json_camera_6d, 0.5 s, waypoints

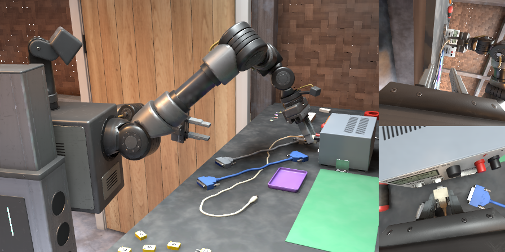R 384 36 1347, 45 89 7, -47 30 -83, 31. L 57 18 1435, 92 22 -34, 4 -89 -45, 39. Camera 523, -4 -95 -32
{"right": {"position": [0.384, 0.036, 1.347], "rotation": [0.758, -0.346, -0.553, -0.469, 0.300, -0.831], "gripper": 0.031}, "left": {"position": [0.057, 0.018, 1.435], "rotation": [0.397, -0.402, 0.825, 0.044, -0.890, -0.455], "gripper": 0.039}}

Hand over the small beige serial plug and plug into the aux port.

{"right": {"position": [0.395, 0.036, 1.341], "rotation": [0.768, -0.267, -0.582, -0.510, 0.295, -0.808], "gripper": 0.000}, "left": {"position": [0.057, 0.018, 1.435], "rotation": [0.397, -0.402, 0.825, 0.044, -0.889, -0.455], "gripper": 0.039}}
